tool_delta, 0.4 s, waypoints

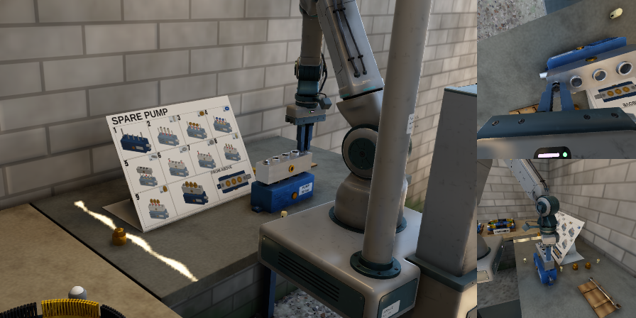R 206 436 1385, 1 100 0, -85 1 -53, 12. Base. Camera 587, 1 33 94, 100 -4 0

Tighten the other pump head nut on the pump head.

R499501499500500572488 B500500500
